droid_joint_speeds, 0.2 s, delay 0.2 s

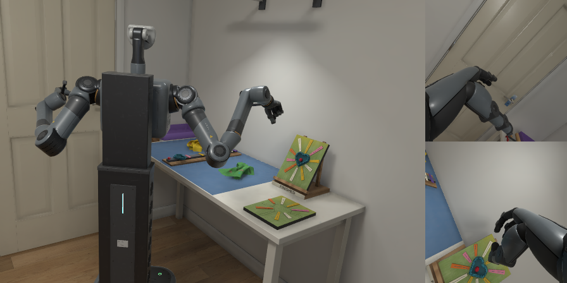R joints -34 28 71 139 50 -77 -9, 230 -650 347, 16 -44 -88, 88 -35 33, 12, tips 17 27 108, 26 66 109, 6 44 74, -13 40 66. L joints -51 15 46 141 -95 22 -133, 364 422 381, 91 -40 -12, -41 -90 -11, 96, tips 17 13 122, 29 -106 123, 6 -107 125, -18 -107 121. Torso joints 681. Camera -1472 -352 683, 96 0 -27, 3 -100 8

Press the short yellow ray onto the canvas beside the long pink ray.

[0.54, 0.26, -0.95, -0.01, -1.00, -0.13, 1.16, 0.87, 0.000, 0.000, 0.000, 0.000, 0.000, 0.000, 0.000, 0.000, 0.000, 0.000, 0.000, 0.000, 0.00, 0.00, 0.00, 0.00, -0.01, 0.00, 0.02, 0.00, 0.000, 0.000, 0.000, 0.000, 0.000, 0.000, 0.000, 0.000, 0.000, 0.000, 0.000, 0.000, 0.000]
